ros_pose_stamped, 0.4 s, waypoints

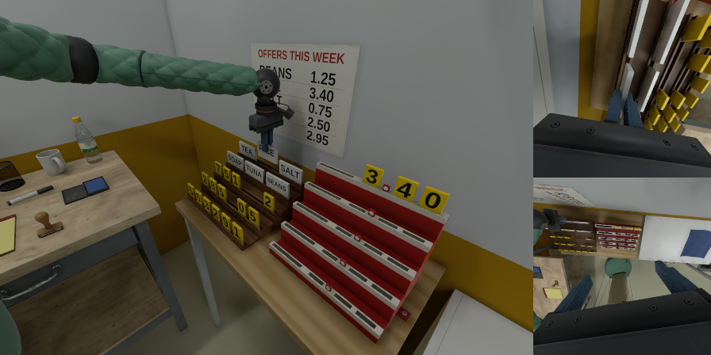R 654 -230 677, 0 0 -100, 0 -100 0, 110. L 841 136 128, 1 0 -100, -95 30 0, 7. Camera 199 -256 474, 72 45 -53, 51 -86 -3
right_pose: {position: {x: 0.6540, y: -0.2297, z: 0.6775}, orientation: {x: 1.000, y: 0.000, z: -0.001, w: 0.000}}
right_gripper: {position: 0.1100}
left_pose: {position: {x: 0.8405, y: 0.1360, z: 0.1284}, orientation: {x: -0.591, y: 0.807, z: 0.000, w: 0.004}}
left_gripper: {position: 0.0071}

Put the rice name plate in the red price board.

right_pose: {position: {x: 0.6537, y: -0.2298, z: 0.6779}, orientation: {x: 1.000, y: 0.000, z: -0.001, w: 0.000}}
left_pose: {position: {x: 0.8244, y: 0.0903, z: 0.2066}, orientation: {x: -0.592, y: 0.806, z: -0.001, w: 0.000}}
left_gripper: {position: 0.0000}
